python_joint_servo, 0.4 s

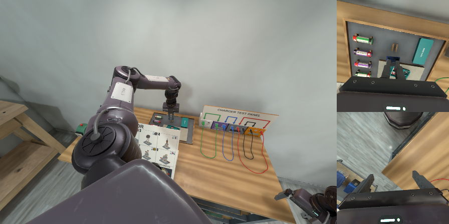R joints 26 -8 8 77 -41 -106 35, 563 -174 82, 0 0 -100, 0 100 0, 110. L joints 96 68 -123 68 -65 12 -41, 461 551 93, 0 0 -100, 73 -68 0, 12. Torso joints 839. Base. Head 55 43. Camera 104 71 705, 42 60 -68, 82 -57 0
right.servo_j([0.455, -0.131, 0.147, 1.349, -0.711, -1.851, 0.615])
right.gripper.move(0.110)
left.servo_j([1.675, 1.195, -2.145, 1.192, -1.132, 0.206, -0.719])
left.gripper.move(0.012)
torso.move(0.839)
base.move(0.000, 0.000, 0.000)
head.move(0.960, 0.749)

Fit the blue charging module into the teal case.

left.servo_j([1.704, 1.273, -2.150, 1.320, -1.138, 0.146, -1.447])
left.gripper.move(0.000)
head.move(0.958, 0.748)
